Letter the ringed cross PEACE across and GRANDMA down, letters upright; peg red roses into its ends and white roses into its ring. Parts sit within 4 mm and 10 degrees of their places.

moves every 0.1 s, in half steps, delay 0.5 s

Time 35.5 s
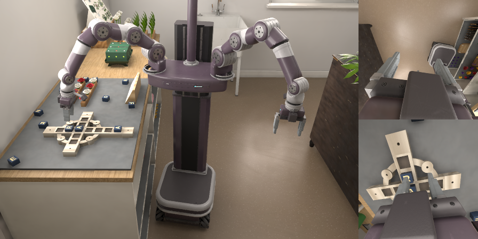C533 R356705579484599499503501600050e408600601 L621691519500600500402500518094e592589564

R483494634
R482496633501504503500
R482496633501506503500
R481498635503506503500e488502574 Le500502500
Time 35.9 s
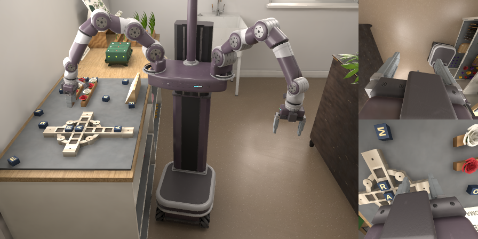C533 R352701606482598500506501600050e406593616 L620691519500600499402500518094e593589564

R483498635503506503500
R482500633503506505500
R482500633
R482500633501504503500
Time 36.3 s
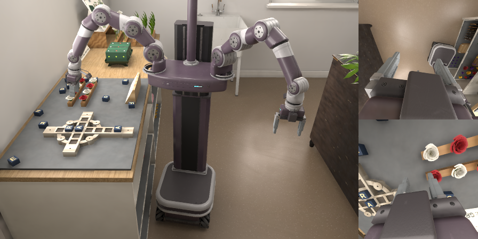C533 R349700634480598501510501600050e405591632 L620691519500600500402500518094e593589564

R483500635501506503500
R482500633503506505500
R482500633503506505500
R482500631501506504500
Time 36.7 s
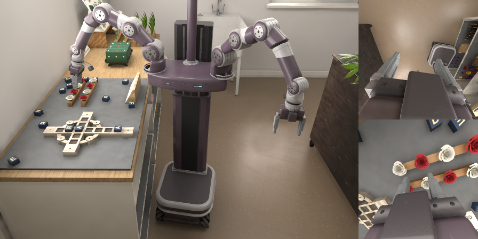C533 R345700662478597503513500599050e403593648 L620691519500600499402500518094e592590564

R482500627503504505500
R485512611503504503500
R488530587501504503500
R492548556
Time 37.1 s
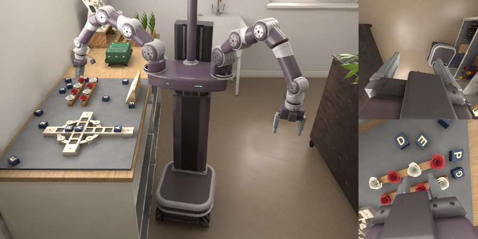C533 R341700690476597504517500599050e403599663 L620691520500600499402500518094e592590564

R494558530
R498548514
R499528504
R500512500
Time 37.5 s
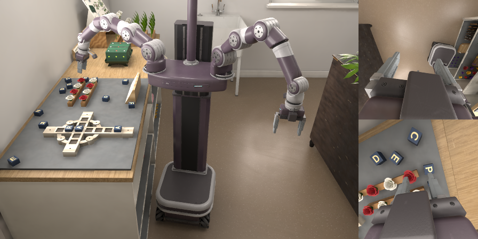C533 R338702715474597505520500598050e403612677 L620691520500600499402500518094e592590564

hold
hold
hold
hold
